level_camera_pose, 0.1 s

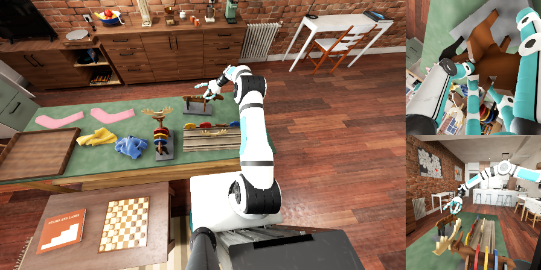R 23 727 774, -59 81 6, -9 1 -100, 5, tips 0 -11 146, 89 -29 145, 5 8 146, -7 8 146, -89 -29 145. Camera 896, 0 86 51, 100 0 0
R506682444441581506491501400005t500500500i500500500m500500500r500500500l500500500

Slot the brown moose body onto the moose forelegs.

R506682444442581506491501400007t500523483i501500499m488481484r511483487l500499500
